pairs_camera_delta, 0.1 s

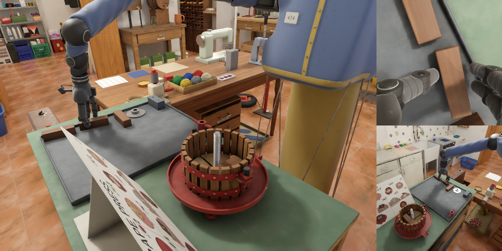R -418 -18 1031, -7 84 54, -9 -54 83, 48, tips 0 -12 177, 15 55 178, -15 63 178. Base. Camera 520, -4 -87 -49

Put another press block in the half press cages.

position x=+1 y=+5 z=+3 rotation rx=+0.0 ry=-0.1 rz=+0.1 grip=-1 thumb thumb_x=+0 thumb_y=+0 thumb_z=+0 index index_x=+0 index_y=+0 index_z=+0 middle middle_x=+0 middle_y=-1 middle_z=+0 | base forward=+0 left=+0 turn_left=+0.0
